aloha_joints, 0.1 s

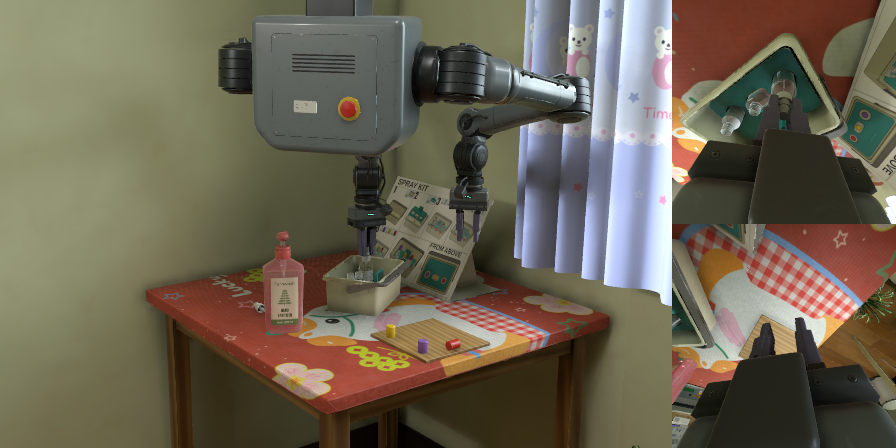R joints 77 37 -100 101 -74 -14 144, 440 -180 212, 0 0 -100, 15 -99 0, 29. L joints 86 10 -134 75 -46 7 -155, 503 116 127, 0 0 -100, 71 -71 0, 15. Torso joints 569. Base. Camera -1818 -705 815, 90 35 -24, 37 -93 0
[1.504, 0.173, -2.342, 1.316, -0.795, 0.115, -2.708, 0.16, 1.344, 0.643, -1.753, 1.758, -1.288, -0.240, 2.516, 0.31, 0.569, 0.000, 0.000, 0.000]

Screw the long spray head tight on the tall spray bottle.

[1.502, 0.170, -2.344, 1.311, -0.796, 0.118, -2.709, 0.34, 1.343, 0.643, -1.754, 1.757, -1.287, -0.241, 2.515, 0.31, 0.569, 0.000, 0.000, 0.000]
